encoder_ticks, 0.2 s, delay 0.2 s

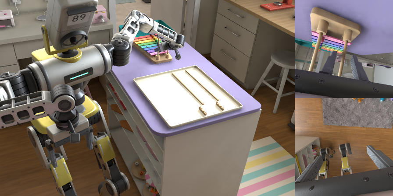R joints 111 50 -91 118 -71 97 -111, 363 -176 1018, 0 0 -100, 0 -100 0, 110. L joints 79 133 -118 73 -122 85 -55, -232 705 876, -82 7 -57, -9 -100 -1, 36. Torso joints 360. Base. Camera 1034 -448 1719, -62 53 -58, 63 77 2
3307,2613,1014,3390,1239,3149,789,110,2952,3562,703,2877,659,3013,1427,36,360,0,0,2048

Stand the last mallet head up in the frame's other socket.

3307,2613,1014,3390,1239,3149,788,110,2949,3563,707,2879,660,3015,1426,36,360,0,0,2048
